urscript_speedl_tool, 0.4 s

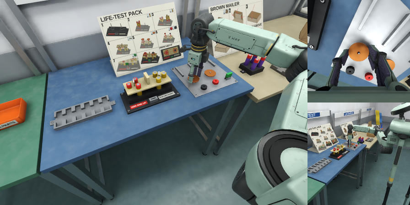R 174 488 608, 1 100 0, 60 0 80, 56. Base. Camera 517, -4 74 67, 100 5 0

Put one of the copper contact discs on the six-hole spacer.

speedl(in_tool([0.003, -0.008, -0.018, 0.00, 0.00, -0.04]), a=5)
rq_move(149)
set_base([0.000, 0.000, 0.000])
